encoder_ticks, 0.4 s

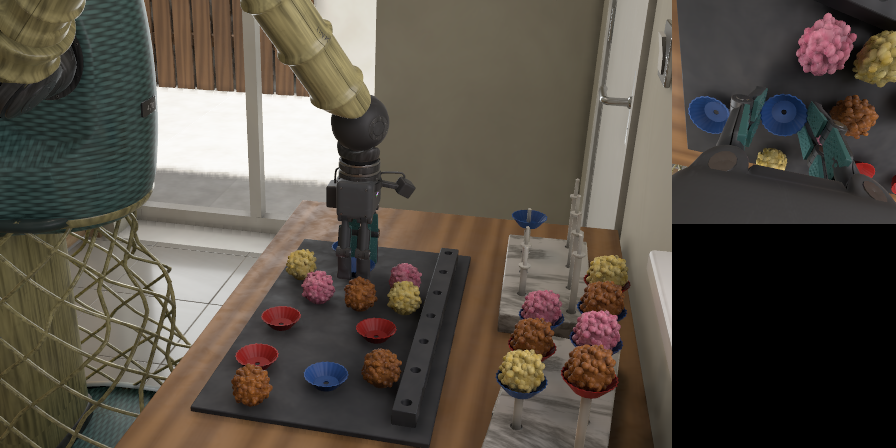R joints 136 26 20 119 -61 -37 53, 637 -218 46, 0 1 -100, -3 -100 -1, 53. Torso joints 603. Base. Camera 841 -1386 627, -18 90 -40, 98 20 0
3595,2349,2274,3405,1356,1622,2654,53,603,0,0,2048

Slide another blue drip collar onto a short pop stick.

3634,2380,2319,3350,1426,1514,2581,49,603,0,0,2048
